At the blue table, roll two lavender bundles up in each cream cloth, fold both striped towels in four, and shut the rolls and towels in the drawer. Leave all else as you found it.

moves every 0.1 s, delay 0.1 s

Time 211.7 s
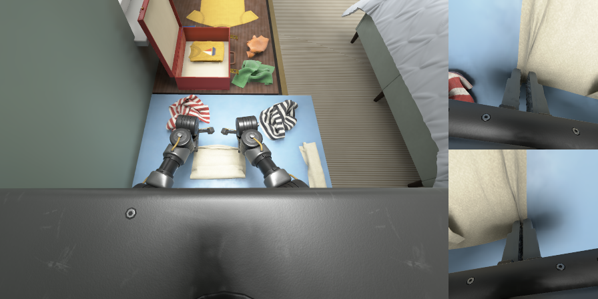C566 R518700343500600501500499600002e546632272 L463700344500600500499500400009e442633270 E500566

hold
R500502500500500500497 L500502500500500500497
R500502499499500500497
L500502500500500500504
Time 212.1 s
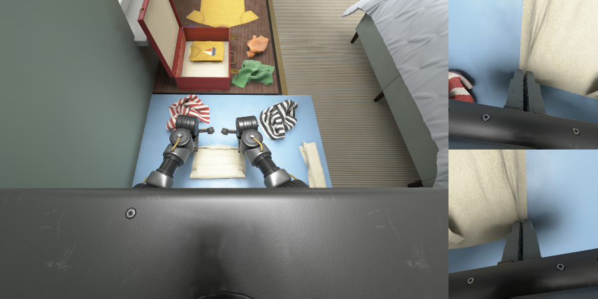C566 R518700343500600501500499600002e546632272 L463700344500600500499500400003e442633270 E500566

R501502500500500500500
hold
L500502499499500500497
hold
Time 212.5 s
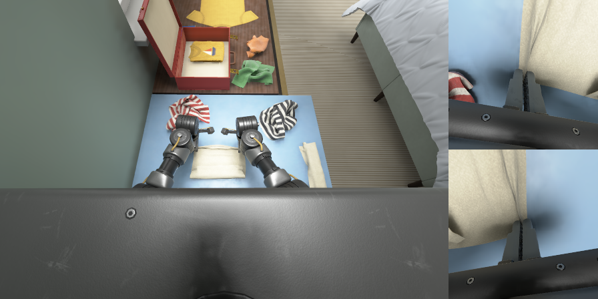C566 R518700343500600501500499600002e546632272 L463700344500600501499501400004e442633270 E500566

hold
hold
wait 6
R500494498 L499494497
R500487497 L499486494
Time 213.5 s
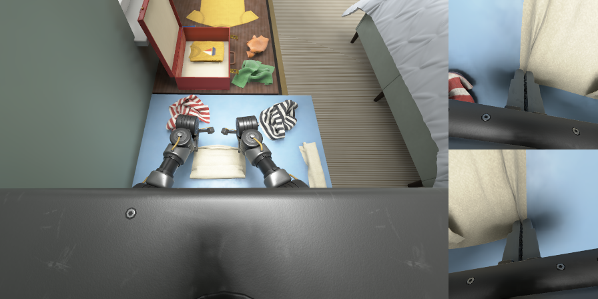C566 R518700343500600501500499600002e546632272 L463700344500600500499500400002e442633271 E500566

R501484496 L500483492
R501485494 L500485492
R500487493 L500488492
R500488492 L500488493
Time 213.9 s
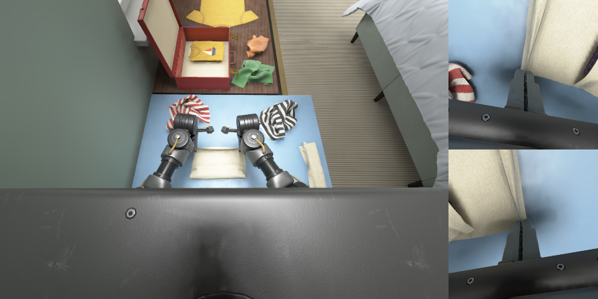C566 R518694341500600501500499600002e548633270 L463694341500600500499500400002e440634267 E500566

R500486490 L500485491
R500483488 L500482489
R500480487 L500481486
R500481486 L500482485
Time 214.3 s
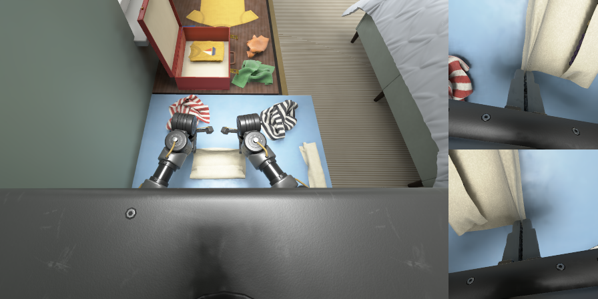C566 R518687336500600501500499600002e552634267 L463687336500600500499500400002e437635263 E500566

R500484483 L500484484
R500487481 L500486482
R500487480 L500487480e494503484
R500488479 L500488479e494503483
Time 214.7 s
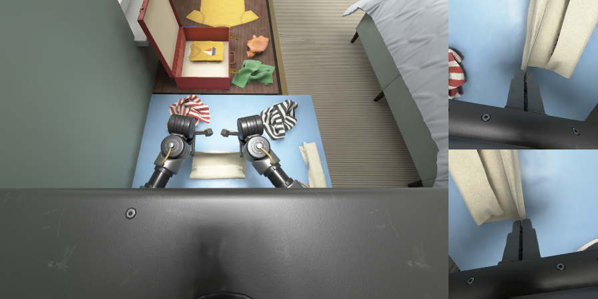C566 R518681330500600501500499600002e556635264 L463681330500600500499500400002e435636259 E500566

R500491477 L499492477e493503482
R500495476 L500495475e491503481
R500497474 L500497474e490502479
R500499474 L500498474e490501479
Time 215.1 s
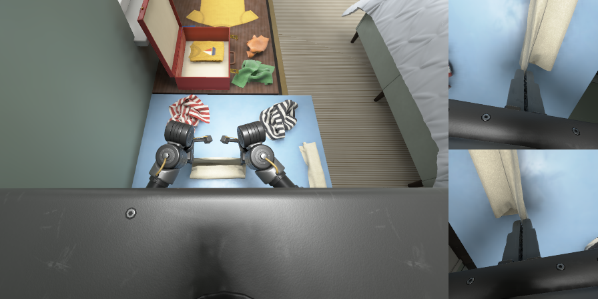C566 R518678319500600501500499600002e563637258 L463678319500600500499500400002e431638250 E500566

R500502476 L499502475e491501480
R500507476 L500507476e491501480
R500509478 L500510478e491500480
R500511479 L500511480e491499481
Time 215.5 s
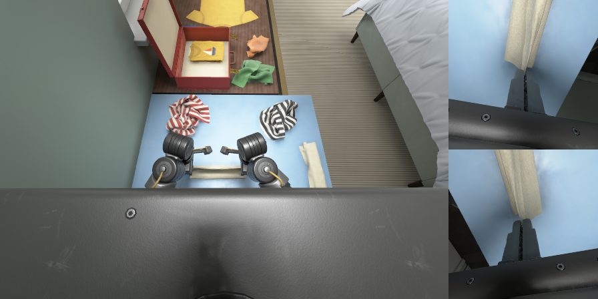C566 R518680309500600501500499600002e567637252 L462680309500600500499500400002e427638242 E500566

R500513482 L500513482e493499483
R500516485 L500515485e494499485
R500516487 L500516487e495499487
R500517488 L500517488e496499487
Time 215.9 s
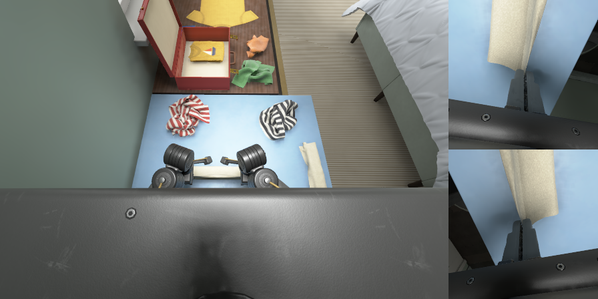C566 R518686302500600500500500600002e569638246 L462686303500600500499500400002e424637236 E500566

R500519489 L500519489e497499488
R500520490 L500520490e498499489
R500513494 L500513494e498499494
R500505498 Le499499497
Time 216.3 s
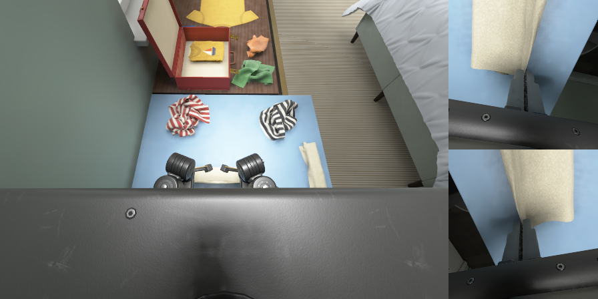C566 R518692299500600500500500600002e569638242 L462692299500600500499500400002e424637232 E500566

hold
L500500500
hold
hold
hold
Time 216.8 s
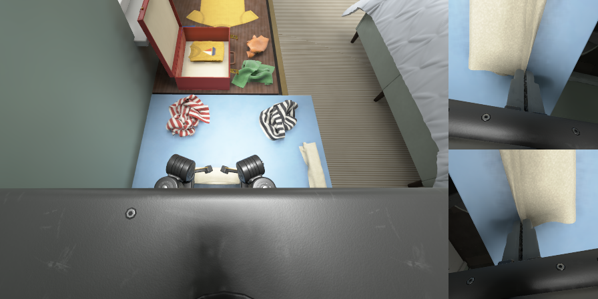C566 R518693299500600500500500600002e569638241 L462693299500600500499500400002e424637232 E500566

L500499499
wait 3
R500501499 L500502499
R500503498500500500510 L500504498500500500510
R500504498500500500506 L500504498500500500506
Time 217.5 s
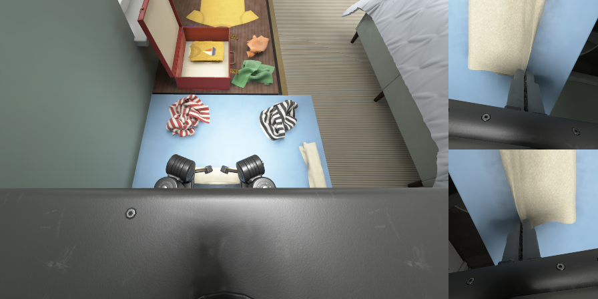C566 R518693299500600501500499600002e569638241 L462693298500600500499500400002e423637231 E500566

R499502498500500500508 L500502498500500500506
R499501499
R500501499500500500508 L500501499500500500509
L500501499
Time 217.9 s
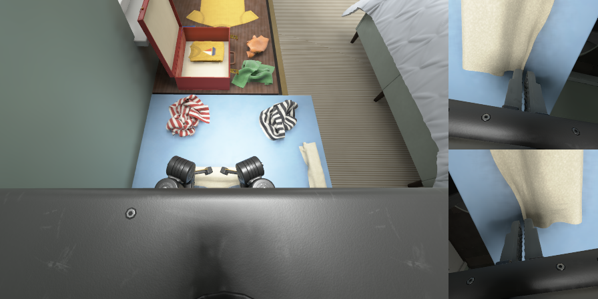C566 R518694298500600501500499600013e569638240 L462694298500600500499500400013e423637231 E500566

R500501499 L500501499
R500501498 L500501499
R500502497 L500502498
R500502495 L500503495
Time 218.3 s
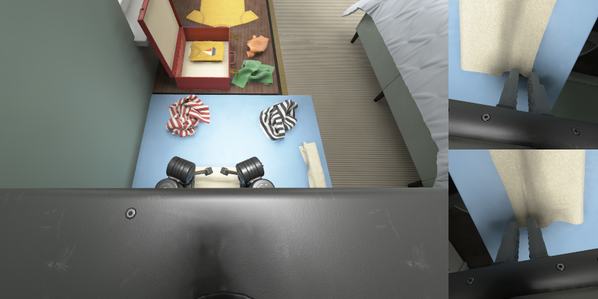C566 R518695297500600500500500600014e569638240 L462694297500600500499500400014e423637231 E500566

R500503492 L500503491
R500504489 L500504489
R500505488 L500504488
R500505489 L499505489
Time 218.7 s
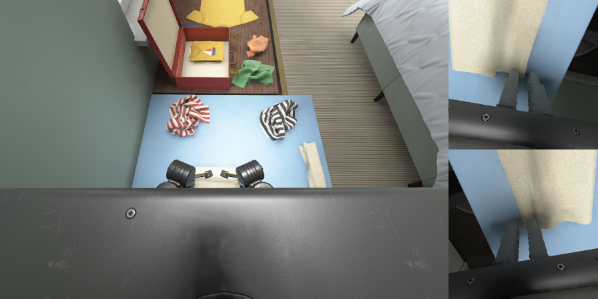C566 R518696294500600501501499600014e571637238 L462696294500600500499500400014e421636228 E500566

R500505491 L500505491
R500505492 L500505492
R500505492 L500505491
R500503491 L500504491
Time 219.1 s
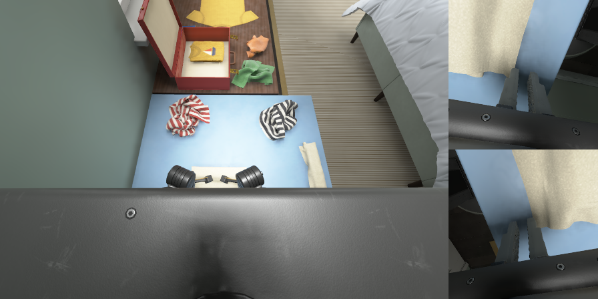C566 R518698290500600501500499600014e571637236 L462698290500600500499500400014e420636226 E500566

R500501490 L500501491
R500500490 L500500491
R500499491 L500498491
R500489494 L500489494
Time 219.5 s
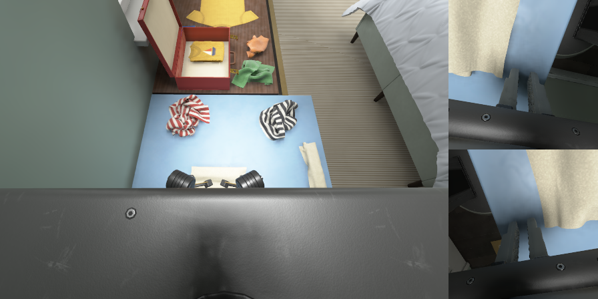C566 R518699287500600501501499600014e573637235 L462699287500600500499500400014e418635224 E500566

R500478498 L500478497
R500472500 L500472500
R500474500 L500473501e493500504
R501483500 L500483500e496500502
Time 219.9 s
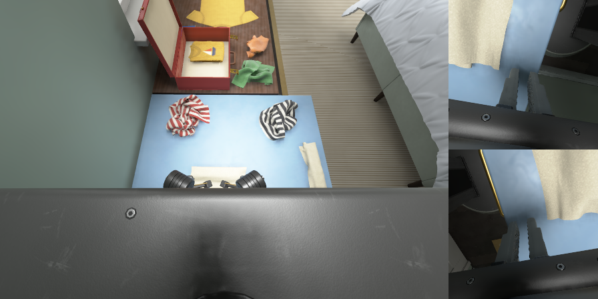C566 R518690285500600501500499600014e579636239 L462690285500600500499500400014e413634225 E500566

Le499500501
hold
L500500500
hold
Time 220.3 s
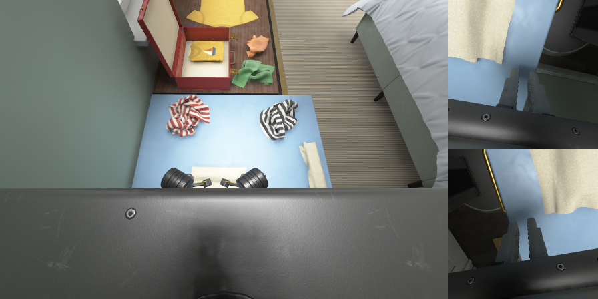C566 R518687285500600501501499600014e580636240 L462687285500600500499500400014e413634225 E500566

R498500503500500500512 L496498507500503500500
R494500508 L488495518500507500500
R491500512500500500524 L482493526500511500500
R491500514 L479492530500512500500
